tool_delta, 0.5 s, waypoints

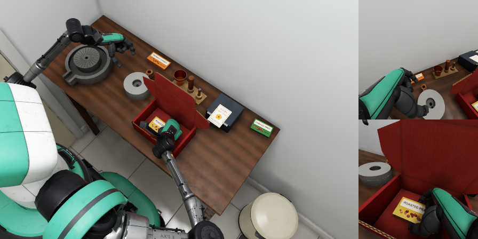R -67 1043 468, -35 89 29, 62 -1 79, 34, tips 16 12 125, 16 78 126, 7 45 62, -10 43 56, -22 42 51. L -212 862 693, 33 90 -27, -64 0 -77, 42, tips 15 -8 124, 15 -86 125, 6 -44 74, -10 -40 66, -21 -39 59. Base. Camera 1882, 0 90 44, 100 0 0

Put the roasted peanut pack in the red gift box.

R498500503500500500505t500497500i500504500m500500500r500500500l501499500 L500500500500500500501t500500500i500500500m500500500r500500500l500500499 B500500500
